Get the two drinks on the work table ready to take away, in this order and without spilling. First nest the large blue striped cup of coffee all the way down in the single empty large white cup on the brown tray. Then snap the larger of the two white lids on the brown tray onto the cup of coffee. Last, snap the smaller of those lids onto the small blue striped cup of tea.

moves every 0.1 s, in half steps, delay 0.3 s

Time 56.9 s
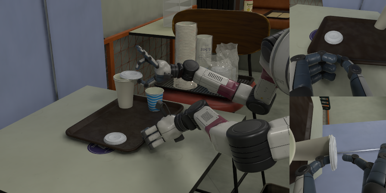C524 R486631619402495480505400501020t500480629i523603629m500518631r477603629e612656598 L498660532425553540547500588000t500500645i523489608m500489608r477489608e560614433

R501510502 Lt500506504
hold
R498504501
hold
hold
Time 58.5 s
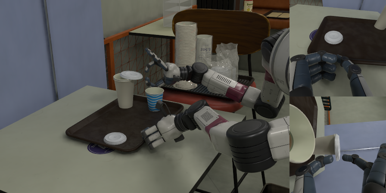C524 R496634620402495480505400501020t500481629i523603629m500518631r477603629e619658594 L498660532425553540547500588000t500500645i523489608m500489608r477489608e560614433

R498498501
hold
hold
hold
R488502498
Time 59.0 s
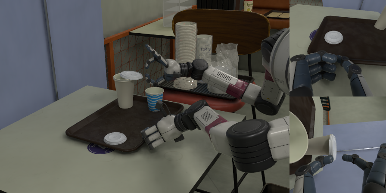C524 R496630620402495480505400501020t500481629i523603629m500518631r477603629e620656596 L498660532425553540547500588000t500500645i523489608m500489608r477489608e560614433

R481502497
R477500497
R480502498
R480502498
R480500498
R480500498
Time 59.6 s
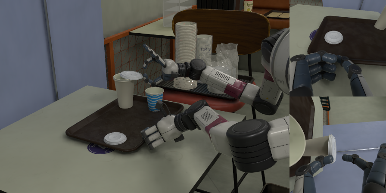C524 R493630619402495480505400501020t500481629i523603629m500518631r477603629e618655597 L498660532425553540547500588000t500500645i523489608m500489608r477489608e560614433

R481502497
R484502498 Lt500506503
R487500499
R488500498
R488502498
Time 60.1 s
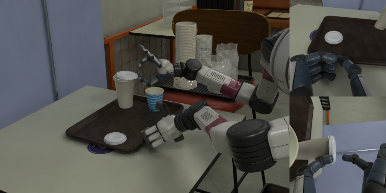C524 R488630618402495480505400501020t500481629i523603629m500518631r477603629e614655598 L498660532425553540547500588000t500500645i523489608m500489608r477489608e560614433

hold
hold
R498502501
hold
hold
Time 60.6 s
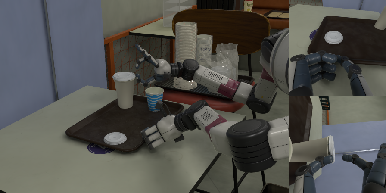C524 R486630618402495480505400501020t500481629i523603629m500518631r477603629e612655599 L498660532425553540547500588000t500500645i523489608m500489608r477489608e560614433

R503482501501500491500t500491500m500508499
R505462502504500479500t500481501m500514500
R501452502507500465500t500484501
R493456499509500453500t500491501
R483472496510500446500
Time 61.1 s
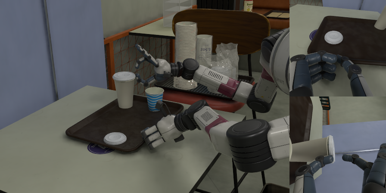C524 R486629618402497480503400501022t500479629i523603629m500519631r477603629e613653601 L498660532425553540547500588000t500500645i523489608m500489608r477489608e560614433

R474490495511500443500
R469504498511502442500t500501500
R468506496511502442500 Lt500505503
R467508494511500442500t500501499
R467508494511500442500
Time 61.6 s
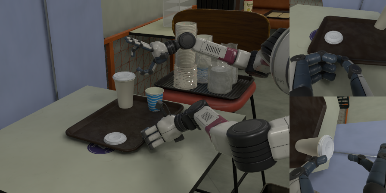C524 R484620617409538481463407492049t500465630i523603629m500532631r477603629e612623623 L498660532425553540547500588000t500500645i523489608m500489608r477489608e560614433

R468508496513500443500
R472512496513500443500
R477518497511500443500
R481524497511500443500
R486526497512500445500
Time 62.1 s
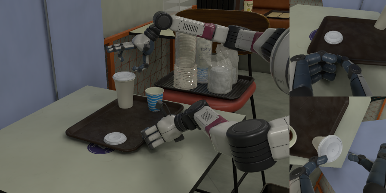C524 R477623616440579488422439484048t500466629i523603629m500532631r477603629e588597628 L498660532425553540547500588000t500500645i523489608m500489608r477489608e560614434

R489524500511502448500
R494520500508502458500e415470440
R495516498507500469500 Lt500506503
R497516499
R496514500502500495500
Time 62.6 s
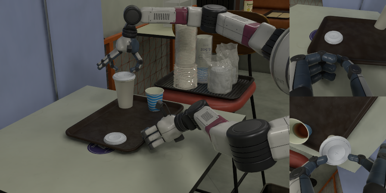C524 R474629616486599497403485480048t500466629i523603629m500532631r477603629e561576615 L498660532425553540547500588000t500500645i523489608m500489608r477489608e560614434

R499516503
R499516503
R499518503
R499522503
R499526503t500499501
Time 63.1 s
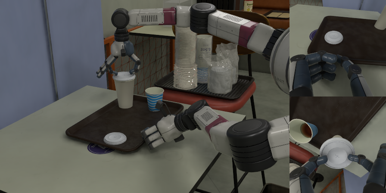C524 R473632615500600500402500480048t500466629i523603629m500532630r477603629e552575609 L498660532425553540547500588000t500500645i523489608m500489608r477489608e561613434

R499528503t500499502m500501502
R499528503t500499503m500502503
Rm500502504 Lt500505503
Rt500499504
Rt500498505m500503505
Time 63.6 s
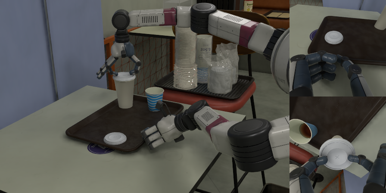C524 R473633615499600500402499480047t500467627i523603629m500531628r477603629e552575609 L498660532425552540547500588000t500500645i523489608m500489608r477489608e561614434

hold
R498516505t500498505m500503506
R498500505t500498505
R498478501
R499456492t500497503m500504504
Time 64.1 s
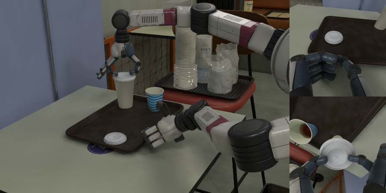C524 R473633615500600500402500480046t500467627i523603629m500531629r477603629e552575608 L498660532425552540547500588000t500500645i523489608m500489608r477489608e561614434

R497450477499494503500t500500499m500501499 Lt500506503
R497470460499484503500t500501497m500499497
R496492443499474503500m500498497
R497504424497468503500
R496508411497466503500
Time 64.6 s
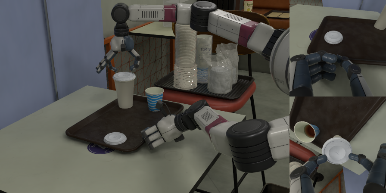C524 R473625613499600500402499479052t500465632i523603629m500534634r477603629e553573609 L498660532425553540547500588000t500499645i523489608m500489608r477489608e560614433

R497512408497466503500
R495514409495464504500
R496514411495464504500
R496518411495466504500
R499528414495468504500 Lt500506502
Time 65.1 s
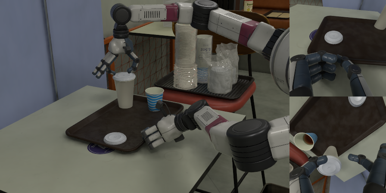C524 R473625593496600498412496453048t500466629i523603629m500532631r477603629e553572609 L498660532425553540547500588000t500500645i523489608m500489608r477489608e561613434

R499542418495470504500
R500558420495472504500
R502572421493476505500 Lt500506503
R504580425493476503500
R502580432493478503500
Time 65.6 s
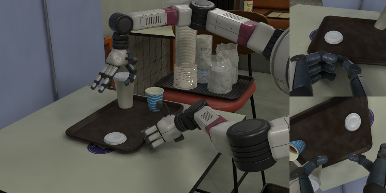C524 R473630570493600493430490429048t500466629i523603629m500532631r477603629e550571606 L498660532425553540547500588000t500500645i523489608m500489608r477489608e561613434

R502576436493480505500
R502564447495482504500
R502548462496486502500 Lt500505503
R500530478496492502500
R499514492
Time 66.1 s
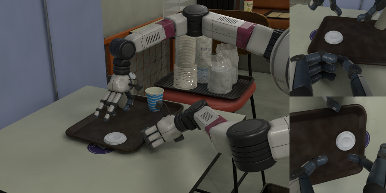C524 R474649551492599487447485417048t500466629i523603629m500532631r477603629e544576601 L498660532425553540547500588000t500500645i523489608m500489608r477489608e561613434

R499506498
hold
hold
R498520501
R497536497
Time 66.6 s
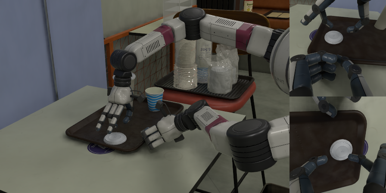C524 R475656545491598484453482413048t500466629i523603629m500532631r477603629e542578599 L498660532425553540547500588000t500500645i523489608m500489608r477489608e561613434

R497544497
R497542497
R499534498 Lt500505503
R497524499
R497512499500502500500
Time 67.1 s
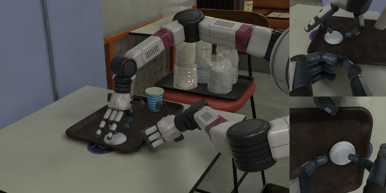C524 R474663545492598485453482414048t500466629i523603629m500532631r477603629e541580597 L498660532425553540547500588000t500500645i523489608m500489608r477489608e561613434

R498506501
Rt500500501
hold
Rt500499501
R497504497
